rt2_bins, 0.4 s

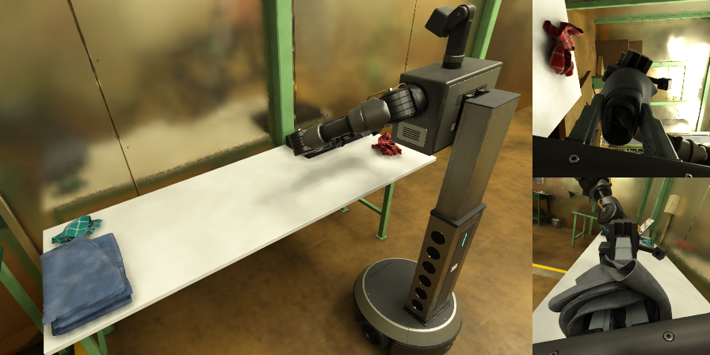R 475 -36 243, 4 100 -5, 89 -1 46, 9. L 479 -9 243, -2 -100 -5, -28 -4 96, 42. Base. Camera -567 1183 964, 72 -43 -54, -55 -83 -7

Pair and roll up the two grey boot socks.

0 128 125 128 128 128 128 240 128 128 128 129 128 128 164 128 128 128
